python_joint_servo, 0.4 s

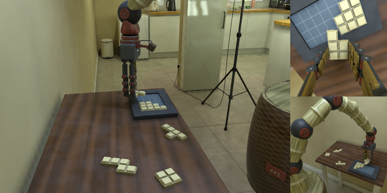R joints 53 28 18 90 1 43 -8, 404 -490 72, 1 0 -100, 71 70 1, 46. Torso joints 223. Camera 825 298 414, -48 -79 -39, -85 52 -1
arm.servo_j([0.925, 0.497, 0.311, 1.577, 0.013, 0.750, -0.141])
arm.gripper.move(0.046)
torso.move(0.223)

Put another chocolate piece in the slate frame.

arm.servo_j([1.030, 0.490, 0.334, 1.600, -0.002, 0.714, -0.605])
arm.gripper.move(0.038)
